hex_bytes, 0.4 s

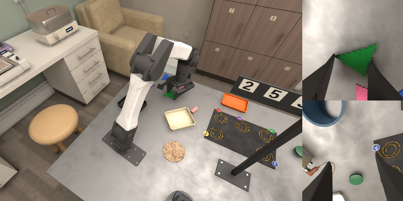R 514 513 131, -1 100 0, -84 -1 55, 75. L 107 622 554, 0 100 -1, -48 1 87, 59. Camera 640, 0 77 64, 100 0 0

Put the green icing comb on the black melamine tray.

80080080080080080000085C80A6467F67E58143CD
